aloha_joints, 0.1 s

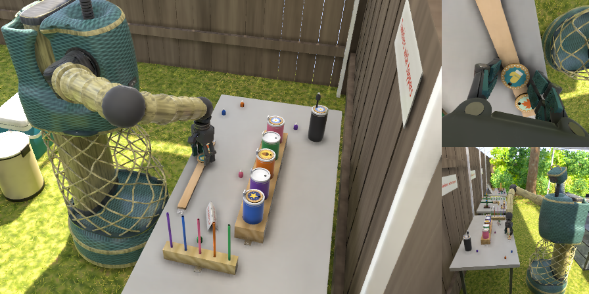R joints 112 35 51 128 88 59 28, 543 -91 29, 0 0 -100, -87 50 0, 65. Torso joints 562. Base. Camera 1066 -1313 1147, -27 73 -63, 94 34 -1
[1.950, 0.613, 0.884, 2.243, 1.533, 1.024, 0.487, 0.58, 0.562, 0.000, 0.000, 0.000]

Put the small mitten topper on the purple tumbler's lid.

[1.950, 0.613, 0.883, 2.243, 1.533, 1.024, 0.487, 0.42, 0.562, 0.000, 0.000, 0.000]
